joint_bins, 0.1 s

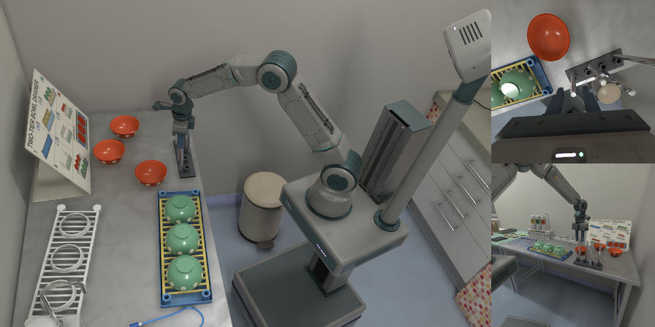R joints 51 39 0 89 0 52 -19, 419 -438 978, -1 0 -100, -53 -85 0, 36. Torso joints 565. Base. Camera 845 584 2047, -40 -56 -72, -87 47 11

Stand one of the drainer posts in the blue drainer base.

128 132 128 129 128 123 128 83 128 128 128 128
